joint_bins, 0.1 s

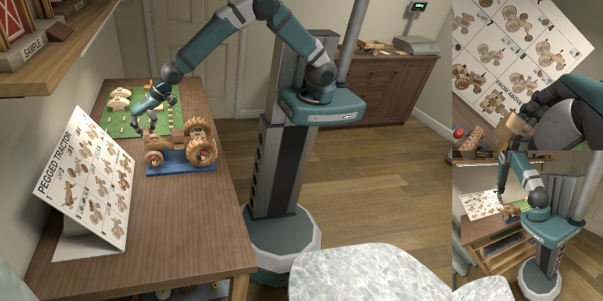R joints 90 42 90 10 0, 80 -656 1007, 0 0 -100, 1 -100 0, 16, tips 16 29 124, 24 60 126, 7 61 125. Torso joints 716. Base. Camera 971 -563 1560, -78 19 -59, 20 98 4

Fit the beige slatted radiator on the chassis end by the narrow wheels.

131 130 124 133 128 4 128 128 128 128 128 128 128 128 128 128 128 128 128
